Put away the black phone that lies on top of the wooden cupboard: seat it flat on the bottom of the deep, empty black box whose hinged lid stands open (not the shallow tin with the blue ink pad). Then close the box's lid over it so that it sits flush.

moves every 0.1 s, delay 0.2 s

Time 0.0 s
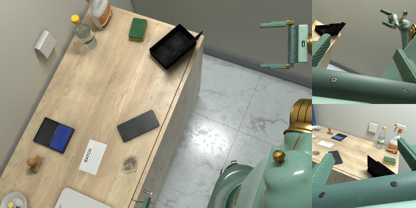C572 R556736366400507503500463593110e637777314 L487729251530507595593474473110e495760140

hold
R500502500 L500502500
R499509500e501506499 L499509500e499506499
R499517500e501513499 L499517500e497514498
R499522500e500518497 L499523501e497519497
R499526500500500499500e498519494 L499526501e499521497
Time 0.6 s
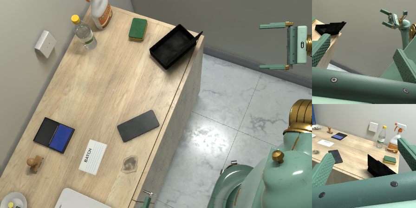C572 R556740366400508503500463593110e637780314 L487733251530507595593474473110e494763140

R500526500e497519494 L500525500500500500500e500520498
R500521500e497518496 L501521499e499519498
R500519500e497517497 L500520500e498518498
R500520500e497517496 L500519500e497518498
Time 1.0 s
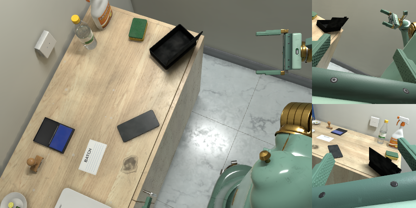C572 R556751366400508503500463593110e636788311 L486744252530507595593474473110e494772138

R501520500e496518496 L500519500e497518498
R501518499e496518497 L499520500500500499500e497519499
R501513500500500501500e497517500 L498516501e494518501
R501505500e499510500 L499508501e494511501
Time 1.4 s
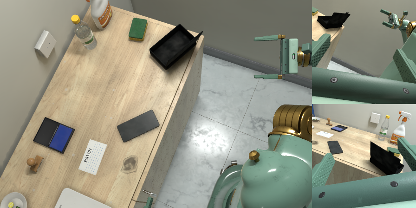C572 R556759366400508504500463593110e635795310 L486753252530507595593473473110e493780138

Le498503501
hold
R501501499
hold
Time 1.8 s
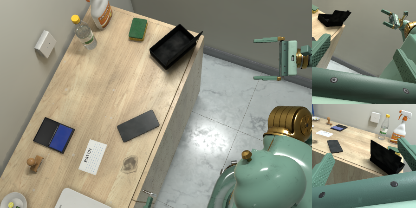C572 R556760366400508504500463593110e635798310 L486755252530507595592473473110e491782138

R498501500
R487503503500500499500
R473506506500500498500
R462509508500500497500
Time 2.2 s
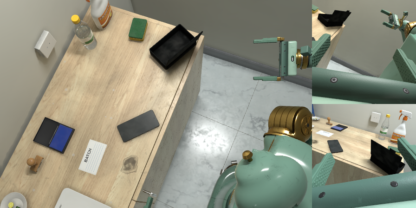C572 R554761366400508504500463593110e634798311 L486755252530507595592473473110e491782138

R457510509500500496500
R454511509501500495500
R451511509501500495500
R449511508500500494500
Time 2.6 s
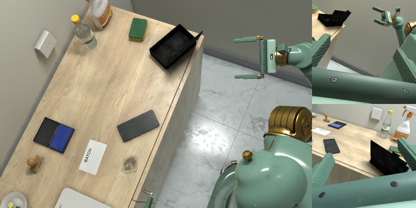C572 R536766370401514503497463593110e632797325 L486755252530507595592473473110e491782138

R448511507500501493500
R449511505500501493500e478487551
R449511503500500492497e472485551
R448510502500500491500
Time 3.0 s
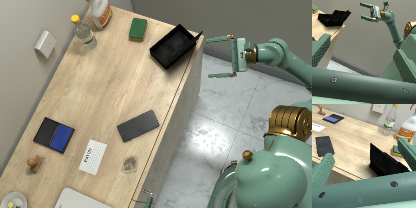C572 R513771373403523502493464593110e625792347 L486755252530507595592473473110e491782138

R448509499500500491500
R449509495500500490500
R451509491501500489497
R461507491501500489500e461449538
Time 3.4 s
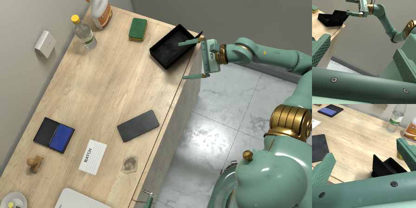C572 R490777372407537501487465593107e609780370 L486755252530507595592473473110e492782138

R473505493501501491500e468464524
R480504494500501492500e469490512 L501499499
R480503493500500493500e466508506
R476505487500500490500
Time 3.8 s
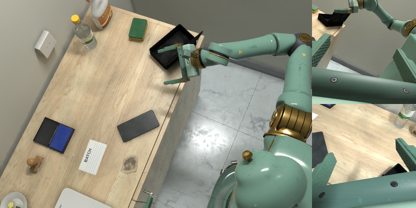C572 R477780368414550502482467593104e593767381 L486755252530507595592473473110e492782138

R471507478500500486497
R470507470500499484500
R474507466500499482500
R478508464500500482500
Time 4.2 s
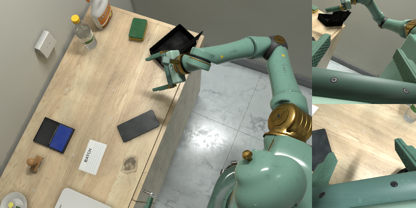C572 R465783359425566501475471592101e570773381 L486755252530507595592473473110e491782138

R481509463500500482500
R483512462499499481500e449479487
R484514463499499481500e453473486
R484517465500499482500e454474481
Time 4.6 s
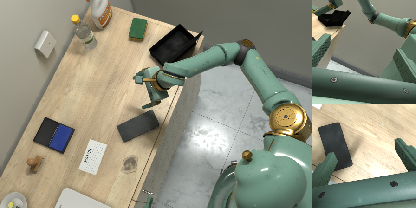C572 R456788343446584500467479592101e544767376 L486755252530507595592473473110e492782138

R482521466500499482500e455480475
R478524469500499482500e455487468
R475529472500499482500
R473532476499499483500
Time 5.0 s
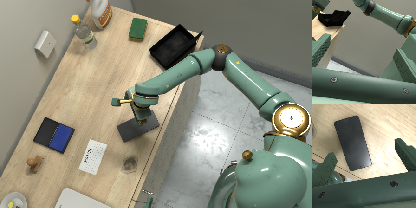C572 R447797329472596500461488591101e524758365 L486755252530507595592473473110e492782138

R470532482499499485500
R472530487500499488500
R478524491500499492500
R486516495500500495500
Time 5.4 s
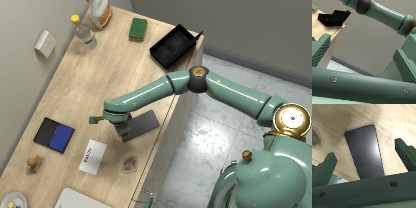C572 R435811321496600500458498591101e507757343 L486755252530507595592473473110e491782138

R494508499
hold
hold
R500500500
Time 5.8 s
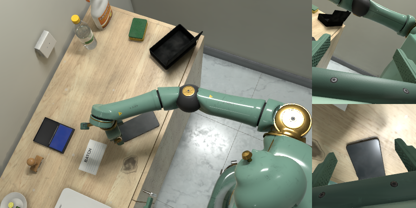C572 R431815320500600500458500591101e502757333 L486755252530507595592473473110e491782138

hold
R504501501
R512503503500499500500
R518508506500499500495
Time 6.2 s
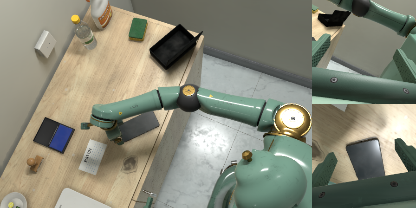C572 R432815320500600500458500591101e503757334 L486755252530507595592473473110e492783138

R519516506500499500500
R515521504500499500493
R508521502500499500500
R503517501
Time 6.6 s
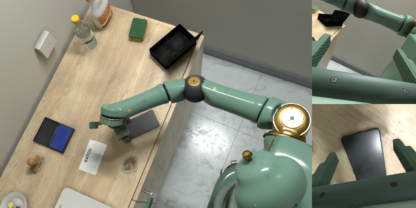C572 R439821322500600500456500590089e508762344 L486755252530507595592473473110e491783138

R501512500
R501507500
hold
hold
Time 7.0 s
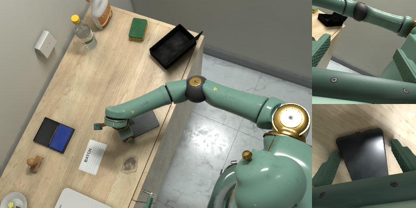C572 R440827322500600500456500590089e509766344 L486755252530507595592473473110e491783138

R500499499500500500471
hold
hold
hold
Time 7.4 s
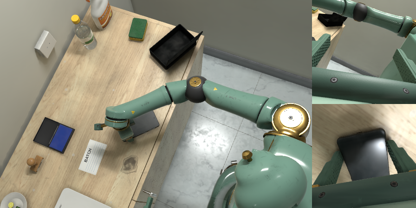C572 R440827322500600500456500590076e509766344 L486755252530507595592473473110e491783138

R500498501
R501491504
R501481508
R502472517
R502466527500499500500
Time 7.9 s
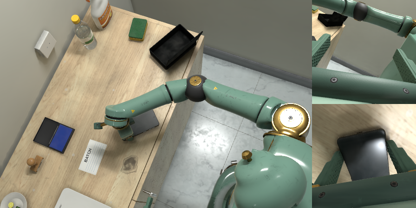C572 R440824324500600500456500590076e509764345 L486755252530507595592473473110e491783138

R503464535500498500500
R503465539500497500500e507480515
R503467541500496500500e506481512
R504469543501495499500e506479510
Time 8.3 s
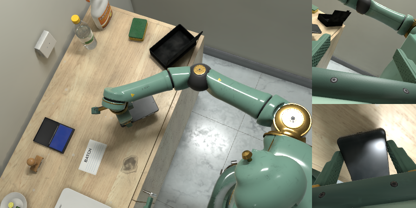C572 R440809338499600500454500589076e512755353 L486755252530507595592473473110e492782138

R505470545501495499500
R506472545500495500500
R507474546500494500500
R509477547501494500500
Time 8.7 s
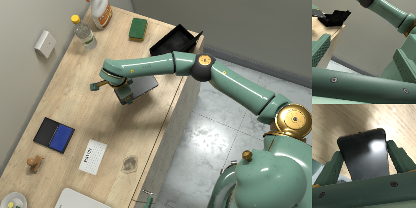C572 R442797358500600500447500585076e515746357 L486755252530507595592473473110e492783138

R510481548501494500500
R513485549501494500500
R517491548501495500500
R521498547501496499500
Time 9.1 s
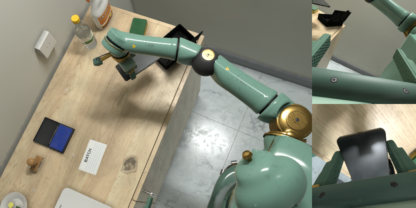C572 R446788379499600500439500579076e516739358 L486755252530507595592473473110e492782138

R525508542501496499500
R528517536501497500500
R532527528500498500500
R534533520500499500500
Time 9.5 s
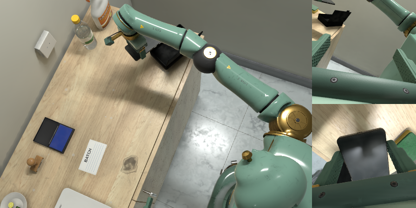C572 R456792397500600500434499575076e521741363 L485755252530507595592473473110e492782138

R533534512
R530532507e536523522
R524527503
R518521501
